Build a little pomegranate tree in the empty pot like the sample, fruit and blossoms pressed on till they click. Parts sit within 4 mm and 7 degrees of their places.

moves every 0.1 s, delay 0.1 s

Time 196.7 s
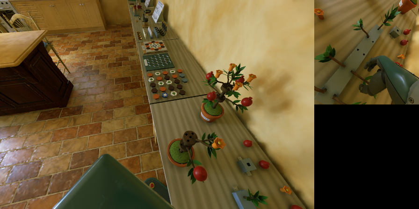C552 R637669185507591460477541588049t515515624i524579626m506579625r490540566l479539559e600551156

hold
R498502500t500503500i500497500m500498500
R499504499t500509500i500491500m500492500
R499506498t500512500i500487500m500489500
R499506497t500511500i500488500m500489500
R499506497t500504500i500494500m500496500
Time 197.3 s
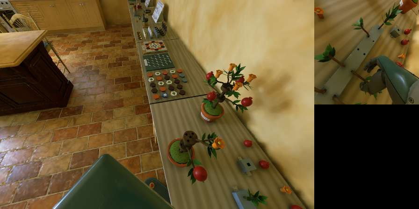C552 R637670184507591460477541588039t515520625i524573626m506574625r490540566l479539559e601551157

R499506497t500504500i500497500m500496500
R498506498t500501499i499498499m500499500
R499506498t500506499i499496499m500497500r500500499l500500499
R499506497t500501500i500499500m501500500r500500501l500499500
R499505497t500504500i500498500m500499500r500500499l500500499
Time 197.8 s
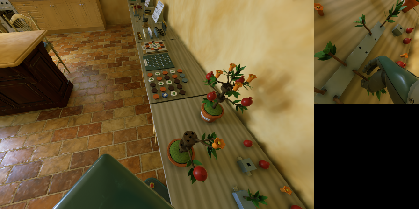C552 R637674183507591460477541588019t515529624i523562625m506565625r490540566l479539559e603553160

R499503499t500499500i500502500m500499500r500500501l500500501
hold
hold
hold
Rt500502500i500498500m500498500
R498498500t500504500i500496500m500496500
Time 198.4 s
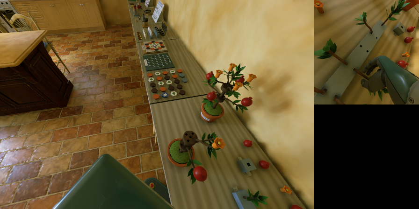C552 R637676182507591460477541588019t515530624i523563625m506563625r490540566l478539560e604554161

Rm500496500
Rt500503500i500496500m500495500
Rt500503500i500496500m500495500
Ri500496500m500495500
Rt500503500i500496500m500495500
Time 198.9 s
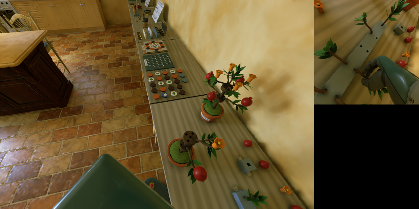C552 R637676182507591460477541588008t515535624i523558625m506557625r490540567l478539560e603553161

Rt500499500i500501500m500497500
Rt500504499i500498499m500499499r500500499l500500499
Rt501510496i499496498m500497497r500500497l501500497
Rt501514495i499494498m499495497
Ri499494498r500500497l501501497
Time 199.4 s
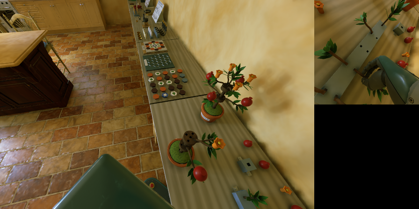C552 R637676182507591460477541588006t515535624i524556625m506555625r490540566l478539559e603553161

Rm499494497r500500497l501500497
Rt501511497r500500497l500500498
Rr500500497l500500498
Rm500494497r500500497l500500498
R498498501
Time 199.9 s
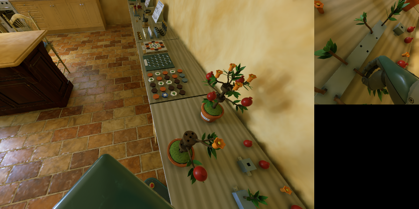C552 R637676182507591460477541588004t515537624i524556625m506555625r490540561l479540555e603553161

R498497501r500501497l500501498
R498493500
R499488500
R499484500
R499481501501500500500r500501499l500501499
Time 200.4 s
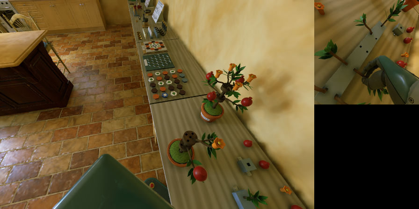C552 R637674182507591460476541588003t515537624i524556625m506555625r490541557l478541552e602552159

R498484501
hold
Rr499502499
hold
hold
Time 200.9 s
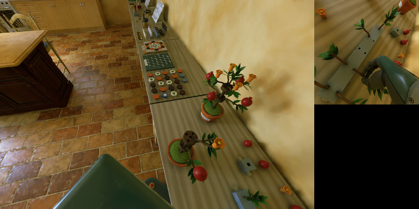C552 R637668182507592461476540589003t515537624i524556625m506555625r490542556l478542551e599550156

R496489508
R491480516
R484473532500498500500
R478471544500495500500
R475470552500490500500
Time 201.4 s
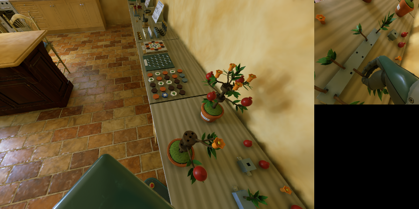C552 R635662188507592461476540588003t515537624i524556625m506555625r490543556l478542551e597548153

R475471552499485500500
R475473550499479500500
R476475547500476500500
R477475545500475499500
R477475545500475499500
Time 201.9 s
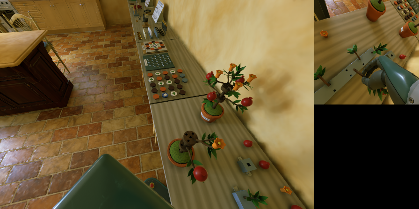C552 R623648213519591464452541578003t515537624i524556625m506555625r490543556l478542551e598547155

R477475545500475500500
R477475545500475500500
R477475544500475500500
R477475544500475500500
R477474544500475500500
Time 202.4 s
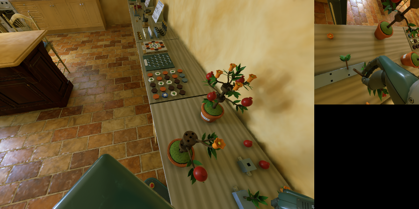C552 R614637233532591474426542553003t515537624i524556625m506555625r490543556l478542551e606552164

R477474544500474499500
R477475544501475499500
R477475543501475500500
R478475543500475500500e515506549
R478475543500475499500e513502551
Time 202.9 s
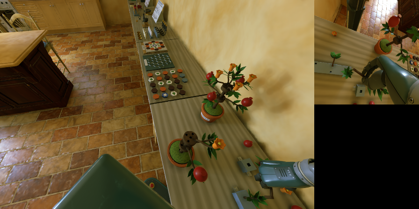C552 R604624256541591491411542516003t515537624i524556625m506555625r490543556l478542551e616558184

R476476543500475499500e510500553
R474476542501475500500e506499553
R471477540501474500500e503498552
R469479539501475499500e499497554
R465481537500475499500e496495555
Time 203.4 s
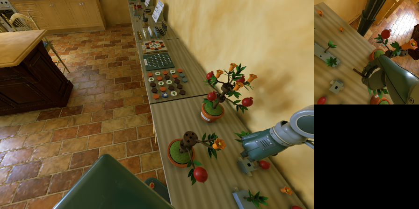C552 R591611280541591512414542473003t515537624i524556625m506555625r490543556l478542551e620558211

R462482536500475499500
R459484533501475500500
R457485531501475500500
R455489527501475500500
R452491524501474500500
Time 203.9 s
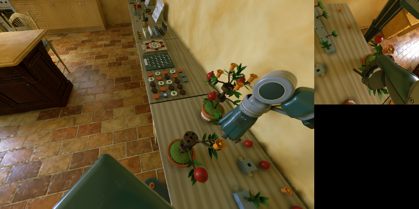C552 R574602297534590527431543442003t515537624i524556625m506555625r490543556l478542551e616555238

R450494521501475500500e477495545
R448496517501475500500e475494543
R447500512501475500500
R446503506501475500500t500512496i498494498m500495498
R447506499501475500500
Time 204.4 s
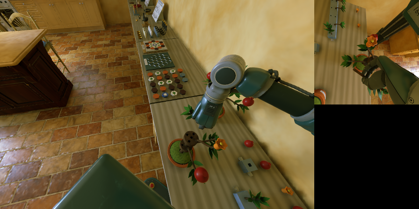C552 R547598309517590541467544417003t515537624i524556625m506555625r490543556l478542551e604552261

R447512491501475501500
R450517483500476501500
R452521475500478501500
R454524469500482500500
R457527465500487500500
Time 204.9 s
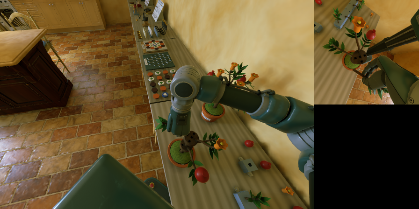C552 R521605304498589545503545411003t514537624i523555625m506555625r490543556l478542551e591556275

R470526468
R487524474500498501500
R506516485
R516508494e516500487
R513502500
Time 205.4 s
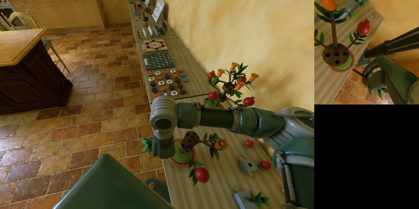C552 R509616291492589545514546412003t514537624i523555625m506555625r490543556l478542551e585564279

hold
R498500500
hold
hold
hold
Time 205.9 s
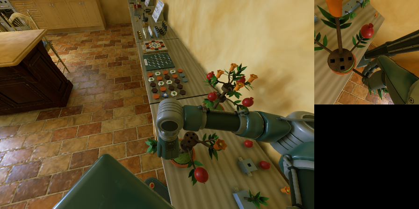C552 R513619291492589545514545412003t514537624i523555625m506555625r490543556l478542551e588565277

R499500499
R500501498t502511496m499493497
hold
R499500499
hold
hold
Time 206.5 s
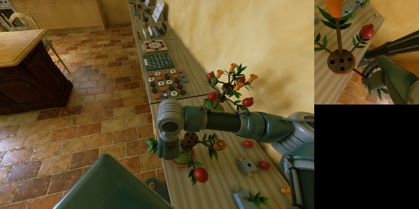C552 R514619290492589545514545412003t515537624i523556625m506555625r490543556l478542551e588565276

R506500500499500500500
R514501501499500501500
R518502502499501502500
R515502501499501502500
R511501501
R506500501499500501500
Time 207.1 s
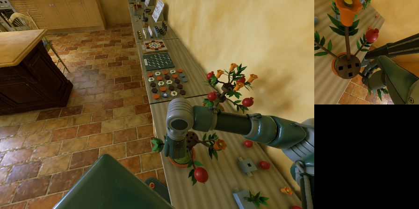C552 R520619291490590543512544411003t515537624i523556625m506555625r490543556l478542551e594565271

R502500501
hold
hold
R499501499500499499500
hold
R499501499501499499500
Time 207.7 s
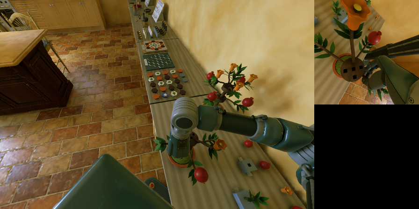C552 R522620291490590542512543411003t515537624i523556625m506555625r490543556l478542551e596565269

R498502500
R498503500
R498504500
R499504500
R499504499
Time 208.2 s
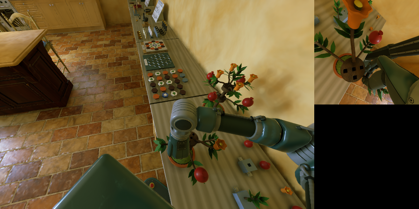C552 R522621291490590543513544411003t515537624i523556625m506555625r490543556l478542551e596566270

hold
R498501499
hold
R498500500
hold
hold
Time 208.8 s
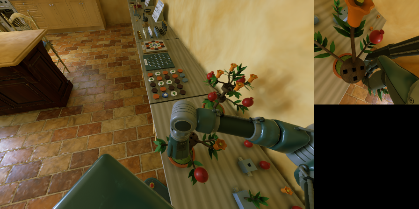C552 R522622291490590543513544411003t515537624i523556625m506555625r490543556l478542551e596566269

R499502500
R499505500
R498508500
R498508499
R498506499
R499504500
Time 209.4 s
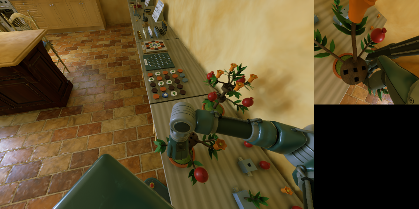C552 R522625291490590543513544411003t515537624i523556625m506554625r490543556l478542551e595568269

hold
hold
hold
Rt500506498i500497499m500497498
Rt499500500i500499500m500499500
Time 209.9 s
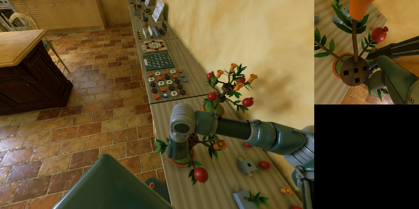C552 R522626291490590543513544411003t515537624i523556625m506554625r490543556l478542551e595569269

Rt500499500i500501500m500501500
Rt500499500i500502500m500502500
Rt500498500i500503500m500503500
Rt500498500i500503500m500503500
R498500499t500494500i500507500m500508500r500498504l501498502
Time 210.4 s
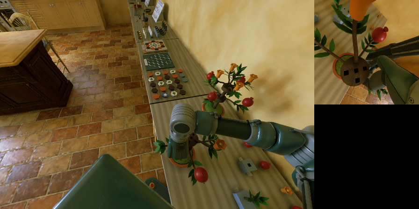C552 R522626292490590543513544411009t514534624i523558625m506557625r490543556l478542551e595569269

Rr500499504l501497503
Rt501496500r500498507l500498505
Rm501502500l500499504
R497497498r500500504
R495491495i501501500r500500502l501500502
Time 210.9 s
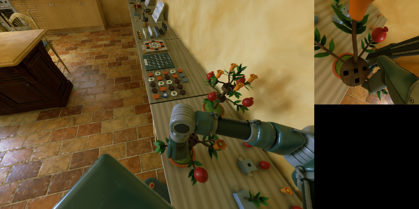C552 R522626291490590543513544411021t515529624i523565625m506565625r490540563l478539556e595569269

R494485492r500500502l501500502
R493483491
R494487492r500500502l500500502
R496493496
hold
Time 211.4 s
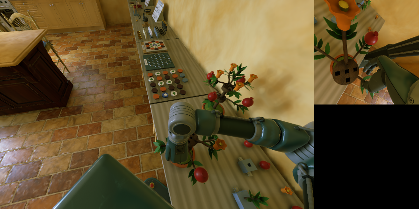C552 R520620288490590543513544411022t515528624i524565625m507565625r490541565l479539559e595566270

hold
hold
R503489503t500494500i500506500m500507500
R509476506499502500500t500488500i500512500m500512500
R515463510499509500500t500484500i500516500m500516500
R517457512498516499500t500483500i500516500m500516500
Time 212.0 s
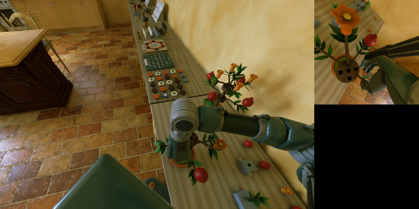C552 R521616289490590543513544411029t515525624i524569625m507569625r490541566l478539560e596563270

R518456513497524499500
R519461513497529499500
R524469513497532500500
R529477513497533501500
R535487513496533501500e519491474
